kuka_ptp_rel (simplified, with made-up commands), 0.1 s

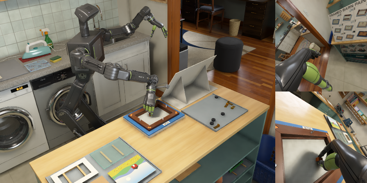R joints 88 32 -115 72 66 -95 128, 545 -339 37, -10 -10 -99, 9 -99 9, 0, tips 9 38 124, 17 55 125, 7 44 66, -10 42 59, -21 41 53. L joints 74 57 -35 102 65 -101 29, 508 340 330, 0 0 -100, -100 0 0, 96, tips 15 12 123, 21 -106 124, 4 -106 125, -13 -107 122, -28 -104 102. Torso joints 468. Base. Camera 805 -1773 1061, -20 84 -50, 98 20 -6

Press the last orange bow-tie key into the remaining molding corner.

R: SET_thumb({thumb_x -0.1, thumb_y -1.9, thumb_z 0.0})
R: SET_index({index_x -0.3, index_y 1.7, index_z 0.0})
